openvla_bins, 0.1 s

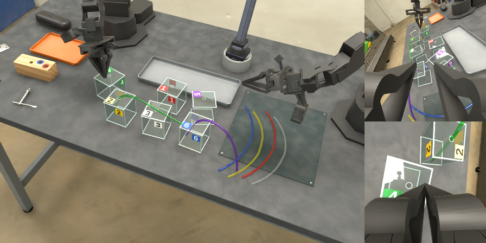R -240 -144 1117, 7 92 39, -29 39 -87, 0. L 172 -99 952, -87 7 49, 47 -23 85, 26. Camera 826, 3 -68 -73

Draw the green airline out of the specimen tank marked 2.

128 124 126 128 128 127 0 120 127 130 105 138 138 74
